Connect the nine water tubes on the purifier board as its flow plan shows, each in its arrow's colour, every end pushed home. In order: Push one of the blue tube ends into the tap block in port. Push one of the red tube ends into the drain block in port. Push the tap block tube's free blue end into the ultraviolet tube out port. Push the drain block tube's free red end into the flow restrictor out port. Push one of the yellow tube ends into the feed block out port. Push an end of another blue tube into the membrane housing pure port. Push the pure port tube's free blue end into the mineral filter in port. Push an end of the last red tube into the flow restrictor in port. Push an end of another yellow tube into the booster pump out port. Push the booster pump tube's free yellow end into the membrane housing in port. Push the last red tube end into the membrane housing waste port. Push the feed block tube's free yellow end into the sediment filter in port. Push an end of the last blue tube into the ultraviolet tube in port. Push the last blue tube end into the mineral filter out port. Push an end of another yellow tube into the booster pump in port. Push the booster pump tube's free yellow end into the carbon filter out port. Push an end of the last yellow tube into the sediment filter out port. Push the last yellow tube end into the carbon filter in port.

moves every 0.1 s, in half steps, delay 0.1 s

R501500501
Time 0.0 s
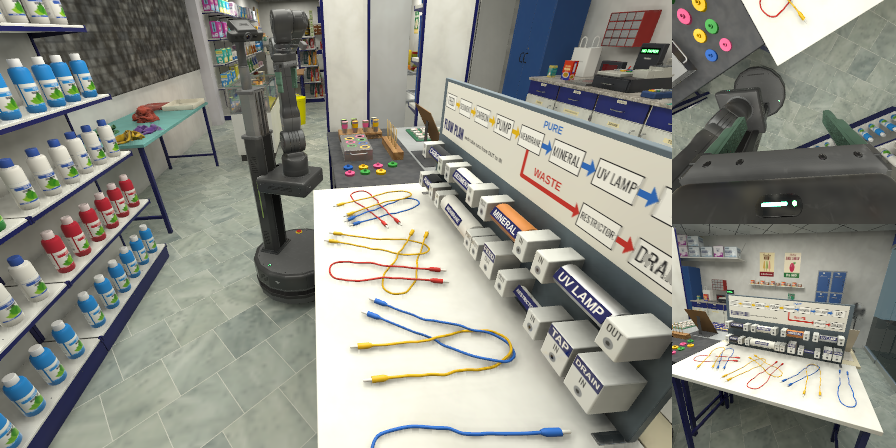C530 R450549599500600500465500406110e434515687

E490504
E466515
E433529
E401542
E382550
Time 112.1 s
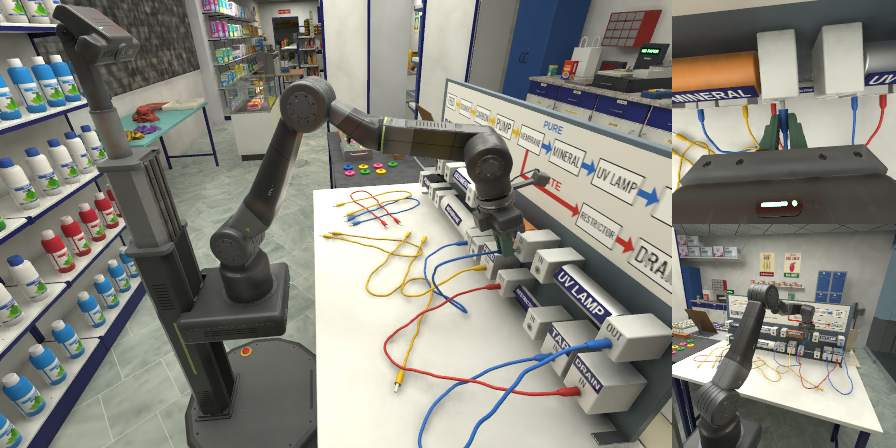C530 R589610396535594503507500400012e486534429

R522500503500500496500
R520502503500500494500
R526502504
R532502504498500494500
R534504504499500492500
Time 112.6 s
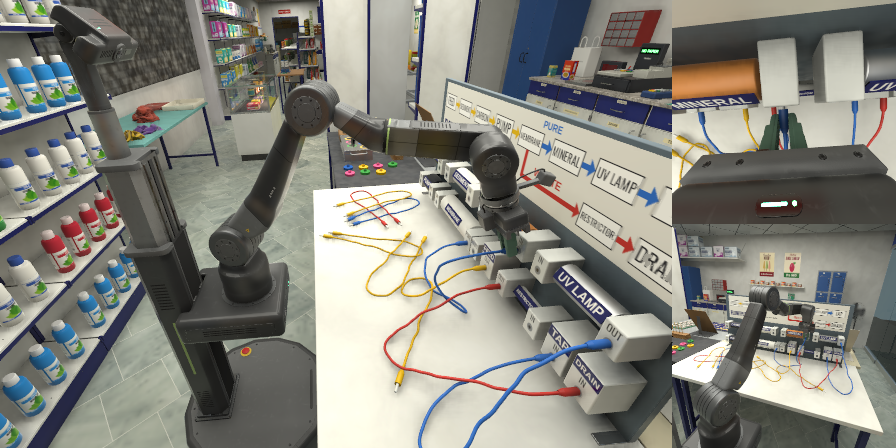C530 R592610396535594503507501400012e489536429

R528502504
hold
hold
hold
R520502503
R510502503500498494500
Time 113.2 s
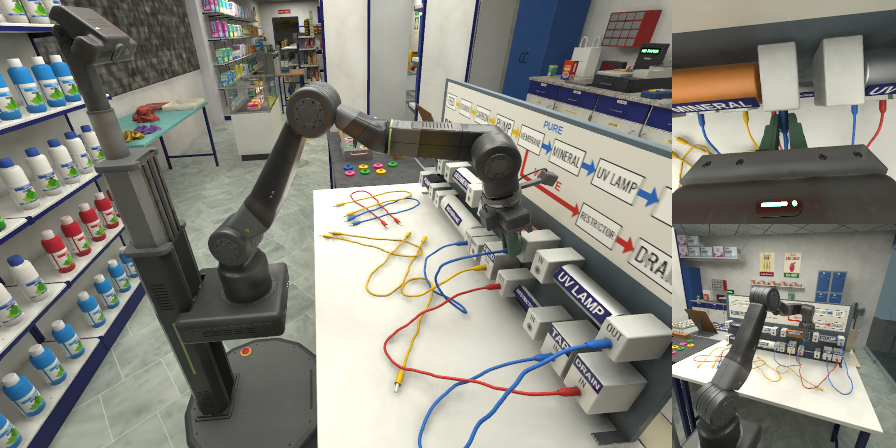C530 R592610396535594503507500400012e489536429

R502500502
R496500502
R496500502
hold
hold
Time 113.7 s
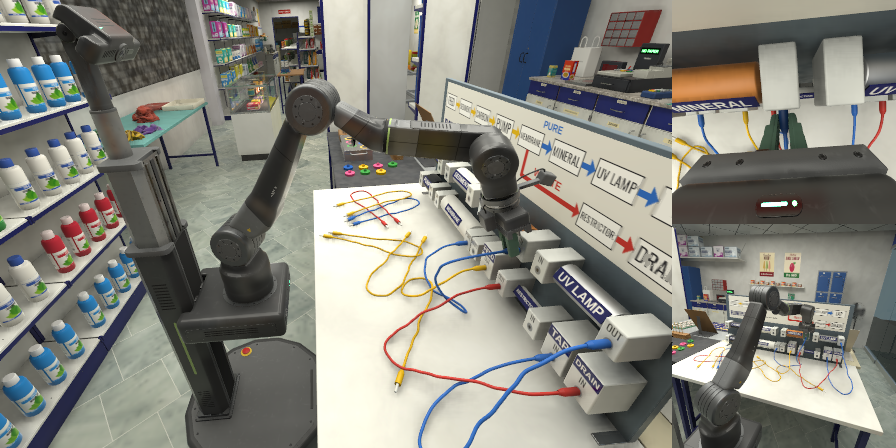C530 R592610396537593503507500400012e487534429

R496498502500500500518
hold
hold
hold
hold
hold
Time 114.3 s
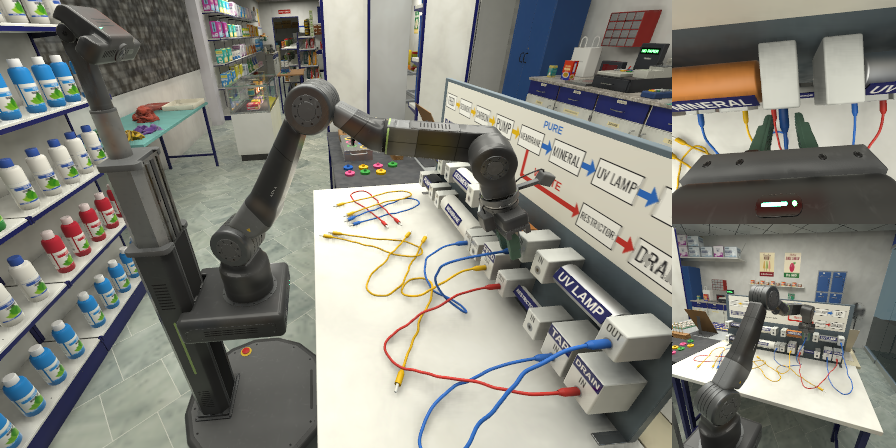C530 R592610396537593503507500400030e486534429

R494486502
R486466501
R480454501
R480458499
R486468499
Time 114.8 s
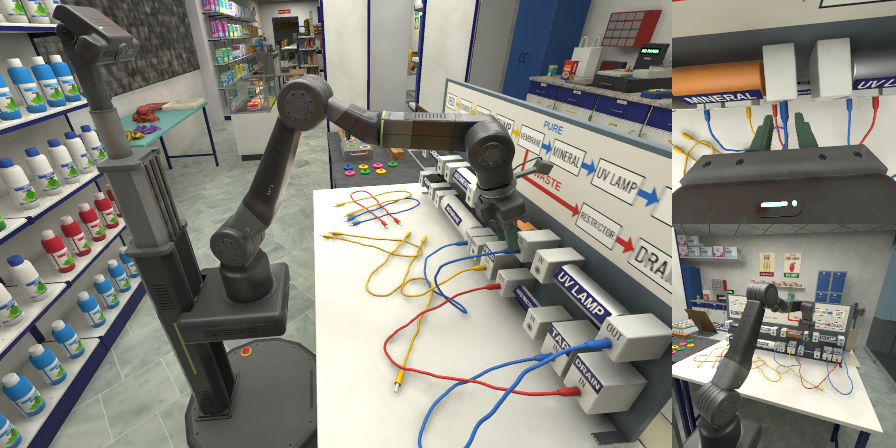C530 R589602396537593503507500400030e482532429

R492482501
R496490502
hold
hold
hold
R489504519500504500500
